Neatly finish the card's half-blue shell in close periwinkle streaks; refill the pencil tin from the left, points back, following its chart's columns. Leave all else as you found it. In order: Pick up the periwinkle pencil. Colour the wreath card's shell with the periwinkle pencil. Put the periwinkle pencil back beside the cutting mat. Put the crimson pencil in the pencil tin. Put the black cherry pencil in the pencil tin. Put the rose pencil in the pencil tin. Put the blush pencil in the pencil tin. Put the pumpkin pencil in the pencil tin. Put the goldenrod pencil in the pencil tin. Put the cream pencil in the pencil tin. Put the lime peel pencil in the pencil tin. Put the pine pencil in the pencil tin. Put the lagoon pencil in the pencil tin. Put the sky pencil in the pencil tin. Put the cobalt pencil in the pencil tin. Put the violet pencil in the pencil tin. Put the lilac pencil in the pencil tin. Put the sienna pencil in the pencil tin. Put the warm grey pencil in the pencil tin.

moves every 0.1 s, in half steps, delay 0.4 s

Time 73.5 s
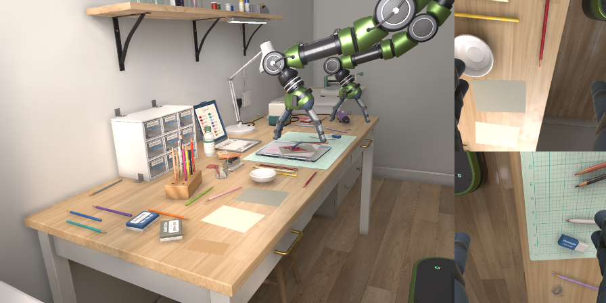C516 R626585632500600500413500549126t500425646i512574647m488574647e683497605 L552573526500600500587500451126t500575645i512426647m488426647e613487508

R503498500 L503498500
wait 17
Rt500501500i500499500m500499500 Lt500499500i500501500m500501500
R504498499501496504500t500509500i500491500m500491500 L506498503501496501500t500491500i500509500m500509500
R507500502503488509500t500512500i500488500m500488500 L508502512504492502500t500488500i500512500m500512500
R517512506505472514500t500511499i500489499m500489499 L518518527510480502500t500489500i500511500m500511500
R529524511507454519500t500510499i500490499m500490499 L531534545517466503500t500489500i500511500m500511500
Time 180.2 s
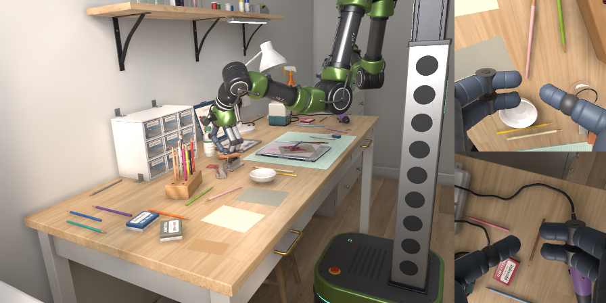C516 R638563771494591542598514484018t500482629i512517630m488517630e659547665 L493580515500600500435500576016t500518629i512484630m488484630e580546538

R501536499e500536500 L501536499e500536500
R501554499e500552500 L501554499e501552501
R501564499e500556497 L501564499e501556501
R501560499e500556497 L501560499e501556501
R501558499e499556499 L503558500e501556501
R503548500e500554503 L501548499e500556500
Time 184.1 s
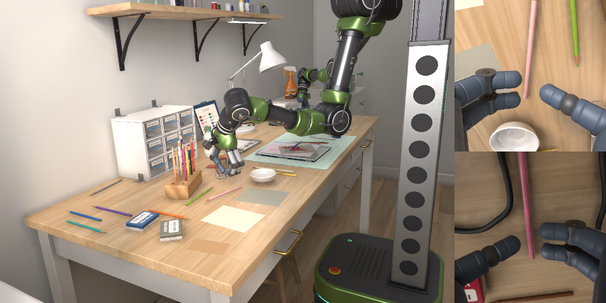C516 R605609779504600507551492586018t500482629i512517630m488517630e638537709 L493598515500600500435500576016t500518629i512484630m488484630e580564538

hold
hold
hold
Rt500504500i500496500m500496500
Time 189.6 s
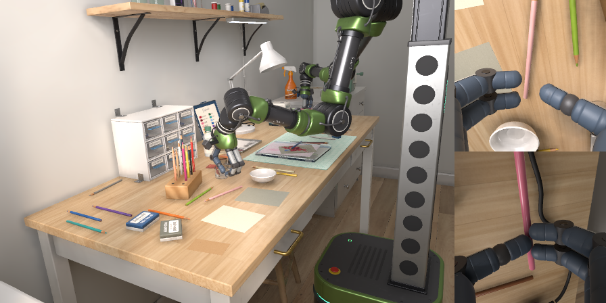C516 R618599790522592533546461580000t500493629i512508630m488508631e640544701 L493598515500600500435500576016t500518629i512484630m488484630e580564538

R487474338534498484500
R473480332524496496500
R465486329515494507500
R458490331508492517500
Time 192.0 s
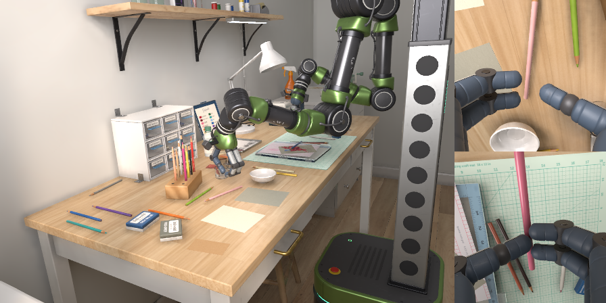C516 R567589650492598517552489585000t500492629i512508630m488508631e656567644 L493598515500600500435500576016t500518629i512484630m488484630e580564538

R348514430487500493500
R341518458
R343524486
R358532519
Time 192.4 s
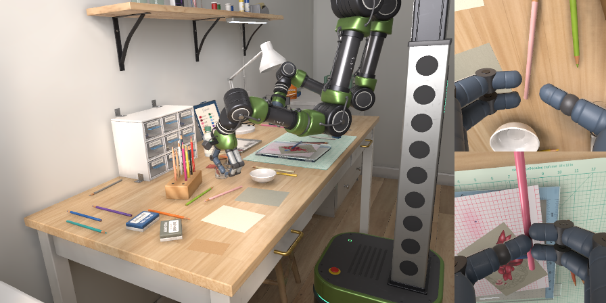C516 R545591631501600503551497586000t500492629i512508630m488508631e632563643 L493598515500600500435500576016t500518629i512484630m488484630e580564538

R377540542
R408546551
R438548548m500487491
R467544535
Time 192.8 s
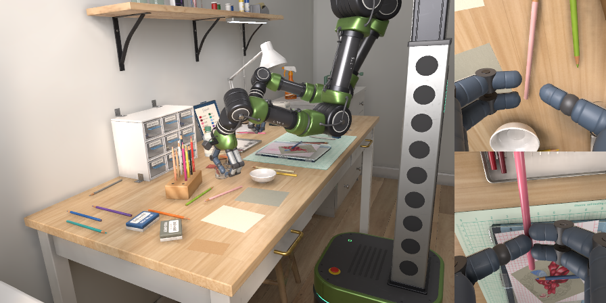C516 R520594625504600499550499586000t500492629i512508630m488508631e609553642 L493598515500600500435500576016t500518629i512484630m488484630e580564538

R484536521
R496522510t500511493i500495498
Rm500486490
hold
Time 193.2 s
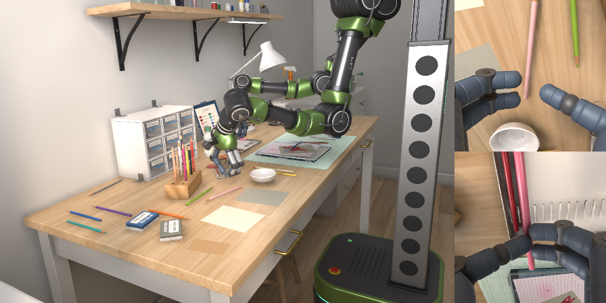C516 R504602632504600499550499586000t500493629i512503628m488508631e597544646 L493598515500600500435500576016t500518629i512484630m488484630e580564538

hold
hold
R503498500
R503496500503498506500
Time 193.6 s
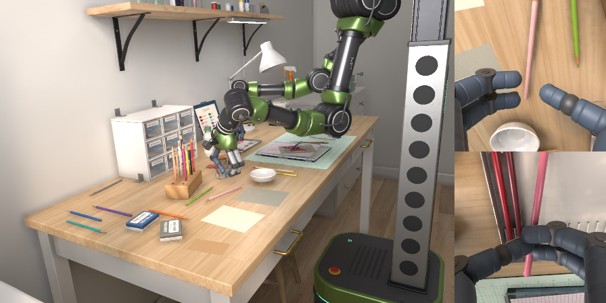C516 R503606634503600499550500586000t500495628i512501627m488508631e597544646 L493598515500600500435500576016t500518629i512484630m488484630e580564538

R504494499508496517500
R506494497512490524500
R506498494513480529500t500510494m500485489
R506500494512472522500
R503506494507468513500
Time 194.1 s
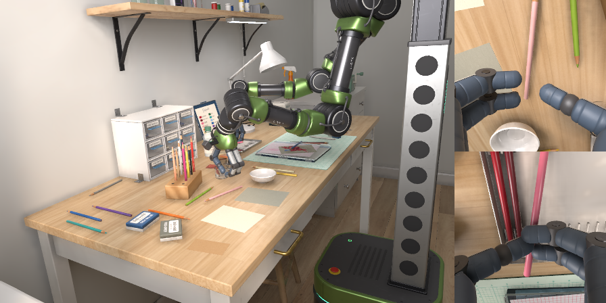C516 R503606634501600499550500587000t500495628i512501627m488508631e598545646 L493598515500600500435500576016t500518629i512484630m488484630e580564538

R502508496504472504500
hold
hold
hold
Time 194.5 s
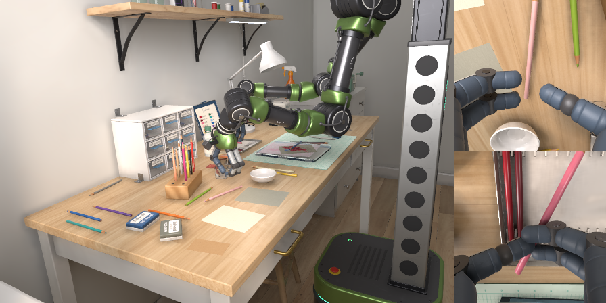C516 R503606633487599506540500592000t500495627i512501627m488507631e604549644 L493598515500600500435500576016t500518629i512484630m488484630e580564538

hold
Rt500509495i500495497m500484488
hold
hold
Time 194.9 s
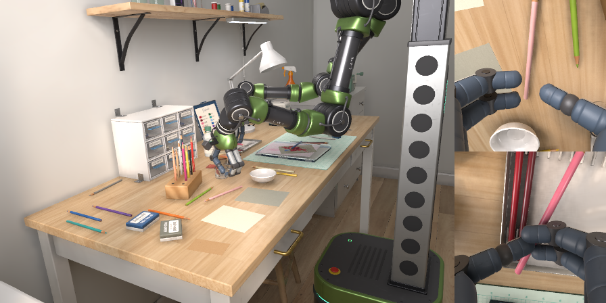C516 R503607633486599506530499595000t500495627i512501627m488507631e603549645 L493598515500600500435500576016t500518629i512484630m488484630e580564538

R503498503
hold
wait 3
R503498500500490500500
R503498497501480501500t500509496m500484487
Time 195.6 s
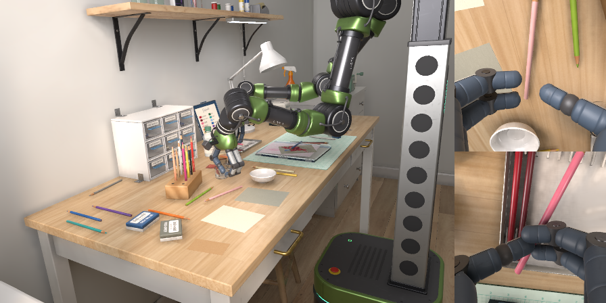C516 R503607633486599505531499595000t500495628i512501627m488507631e603549645 L493598515500600500435500576016t500518629i512484630m488484630e580564538

R503500497501466501500
R503502497503456500500
R503502497501456499500
R502502496500462500500
R503506497500476500500
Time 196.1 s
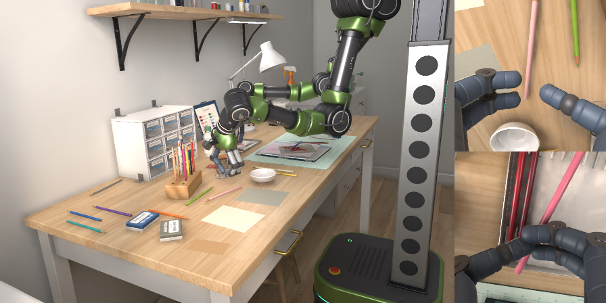C516 R503607633485599505522499598000t500496628i512501627m488507631e602548645 L493598515500600500435500576016t500518629i512484630m488484630e580564538

R501508499
R503512500
R503512500
R503510500
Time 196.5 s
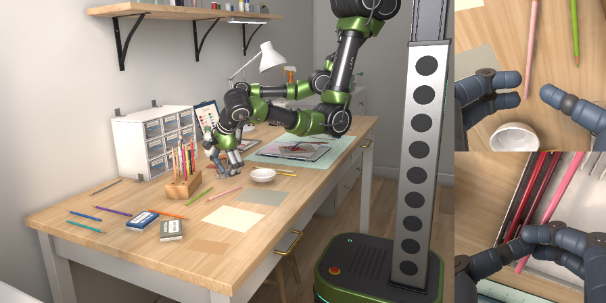C516 R503608632484599502500498600000t500496628i512501627m488508631e598545646 L493598515500600500435500576016t500518629i512484630m488484630e580564538

R501506501t500508497m500483486
R501504501
Rt500506498i500496498m500487491
R503500500t500502499i500498499m500495497
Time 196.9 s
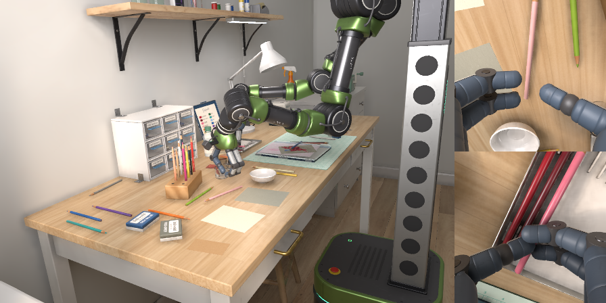C516 R503610632484599502498498600000t500496628i512501627m488508631e597544646 L493598515500600500435500576016t500518629i512484630m488484630e580564538

Rt500499500i500501500m500501500
Rt500497499i500502499m500502499
Rt500497499i500503499m500503499
Rt500496500i500504500m500504500
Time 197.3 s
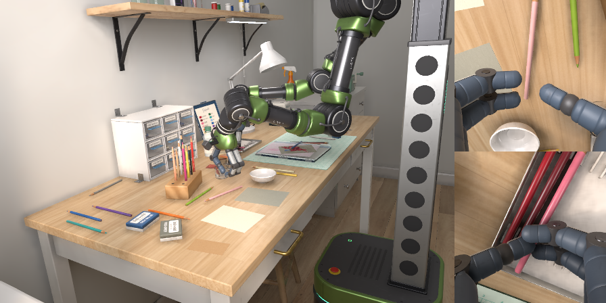C516 R503610632484599502498498600000t500496629i512502628m488508632e597544646 L493598515500600500435500576016t500518629i512484630m488484630e580564538

Rt500493501i500509502m500505500
Rt500493501i500509503
hold
hold
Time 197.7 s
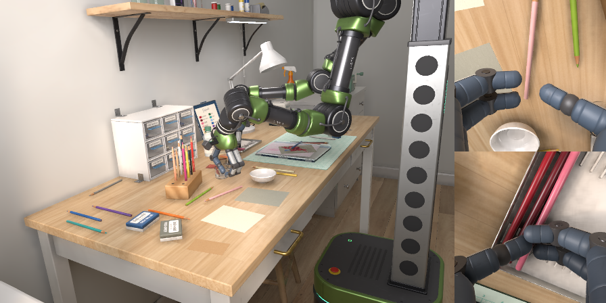C516 R503610632484599502498498600000t500492628i512505627m488511631e597544646 L493598515500600500435500576016t500518629i512484630m488484630e580564538

Rt500498501i500502501
hold
hold
hold
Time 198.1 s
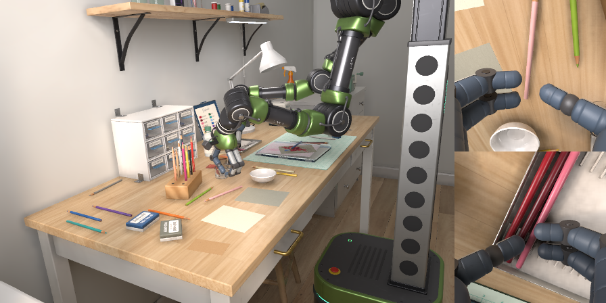C516 R503610632484599502498498600011t500486629i512513630m488514631e597544646 L493598515500600500435500576016t500518629i512484630m488484630e580564538

R503498500
R503490500t500498501
R503480500t500496501i500503500m500502499
R500472503499508499500t500497500
R496468504499516496500t500499500m500502500
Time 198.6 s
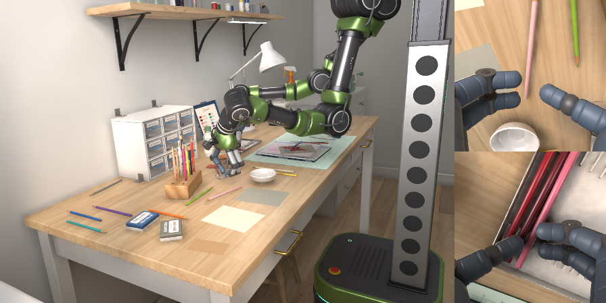C516 R503610632484599502498498600012t500485629i512514630m488514631e597544646 L493598515500600500435500576016t500518629i512484630m488484630e580564538

R490472507497528491500
R484474510496538490500
R481482512495544489500
R481486512495548489500
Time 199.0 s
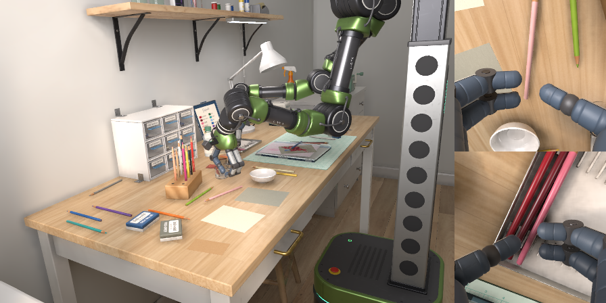C516 R503608632485599502500498600017t500482630i512516630m488516630e598544646 L493598515500600500435500576016t500518629i512484630m488484630e580564538

R484494512495546489500
R483494511496544490500
R486498511496540490500
R488498508496534493500
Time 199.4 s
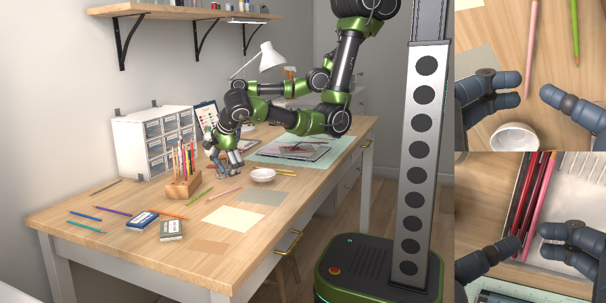C516 R500604634491600502521500598017t500482630i512517630m488516631e595542646 L493598515500600500435500576016t500518629i512484630m488484630e580564538

R493498507
R497496503499510499500
R501498501
hold
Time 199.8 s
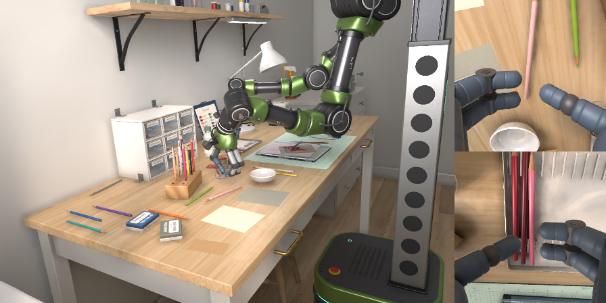C516 R497604635498600501544500590017t500482630i512517630m488516631e592539647 L493598515500600500435500576016t500518629i512484630m488484630e580564538

hold
R500492506t500493500i500507500m500508500
R496488510497500500500
R491496520489500503500m500506500
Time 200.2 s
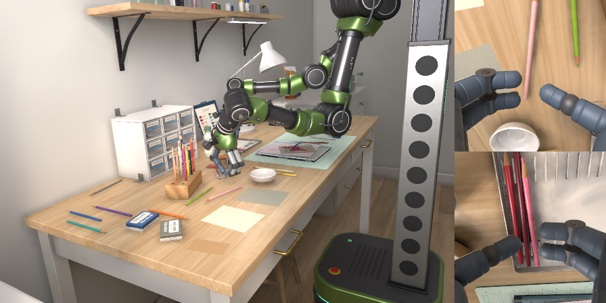C516 R496603636500600500550500586017t500482630i512517630m488516631e592539647 L493598515500600500435500576016t500518629i512484630m488484630e580564538

R487508527481500507500
R479512531481500509500
R475510529487500510500
R480510522494502508500
R488512514
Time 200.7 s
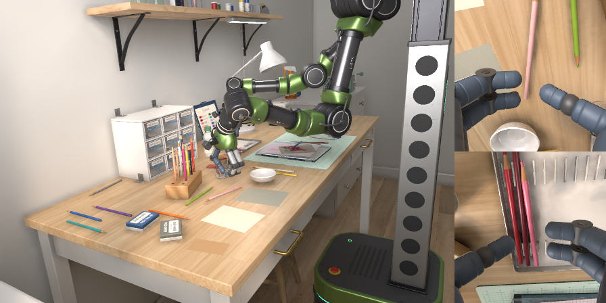C516 R495603637499600497550503586031t500476630i512523631m488524631e590537649 L493598515500600500435500576016t500518629i512484630m488484630e580564538

R497512506
hold
R501500501
hold
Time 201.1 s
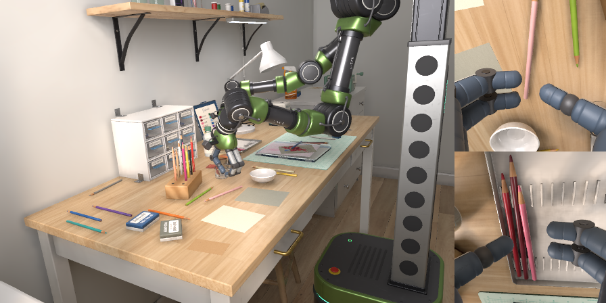C516 R491605642495599490550512586031t500475630i512524631m488524631e587534652 L493598515500600500435500576016t500518629i512484630m488484630e580564538

hold
hold
R503504500
R503512500
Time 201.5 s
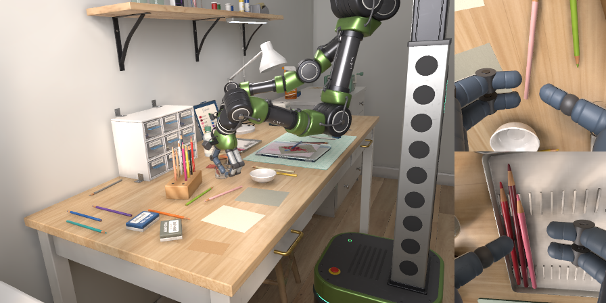C516 R491607642494599490550512585031t500475630i512524631m488524631e587533652 L493598515500600500435500576016t500518629i512484630m488484630e580564538

R503518500499498501500
R503518500
R504514502
R503510500
hold
R503502500
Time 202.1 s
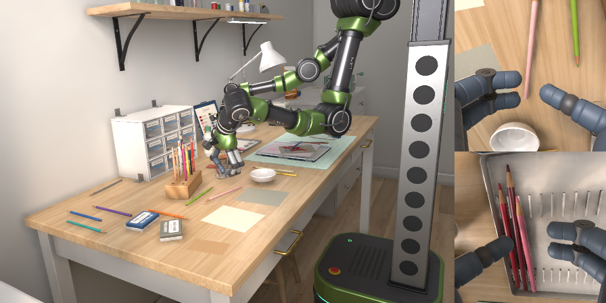C516 R491609642494599489550512586031t500475630i512524631m488524631e585531653 L493598515500600500435500576016t500518629i512484630m488484630e580564538

R504500502
R506500503
R507498504
R507498504
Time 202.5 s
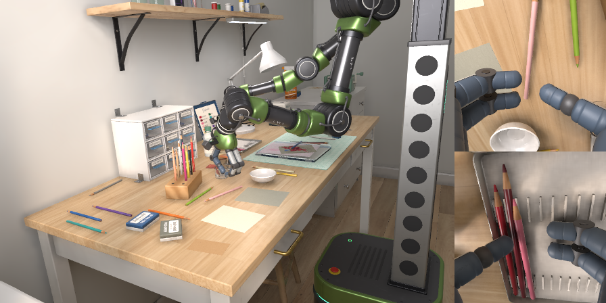C516 R490611642494599489550513586031t500475630i512524631m488524631e584530653 L493598515500600500435500576016t500518629i512484630m488484630e580564538

R508498506
R506496506
R506496506
R506496506
